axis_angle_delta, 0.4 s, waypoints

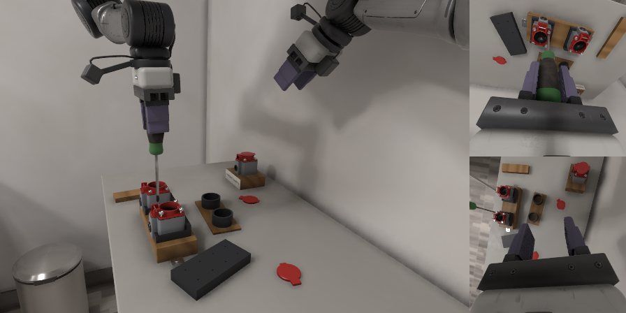R 294 -176 346, 29 60 -74, 91 -42 1, 50. L 114 44 258, 3 -3 -100, 69 73 -1, 29. Base. Camera -353 -271 372, 91 30 -30, 33 -94 4

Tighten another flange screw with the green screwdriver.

right position: 0.0 0.0 -0.1; rotation: -1.00 0.04 0.07 0.3
left position: 0.0 0.2 0.0; rotation: 0.00 -0.01 1.00 55.8; gripper: 0.0
base: 0.0 0.0 0.0
